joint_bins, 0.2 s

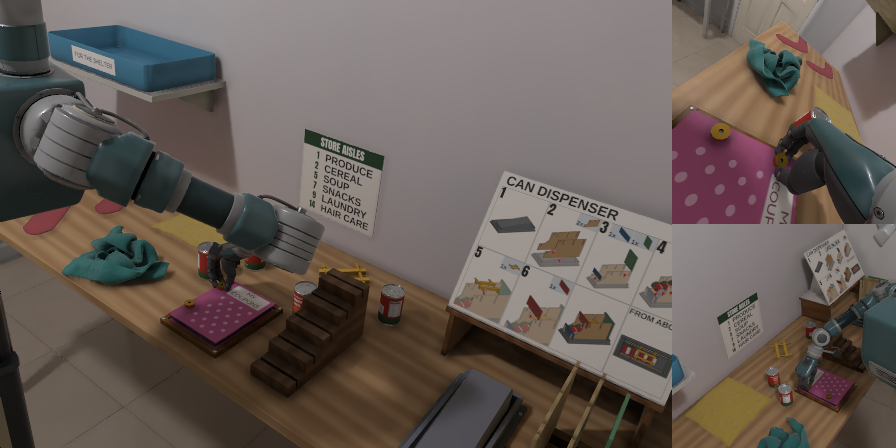R joints 61 34 -100 92 91 -35 -47, 425 16 43, -1 0 -100, -6 100 0, 13, tips 12 34 124, 25 63 125, 5 61 125, -10 43 56, -22 42 51. Torso joints 826. Base. Camera -226 -974 861, 63 62 -47, 73 -68 10

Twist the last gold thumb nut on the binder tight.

128 128 128 128 127 128 129 1 127 123 131 129 130 129 129 130 130 128 128 128 128 128 128 128 128 128 128
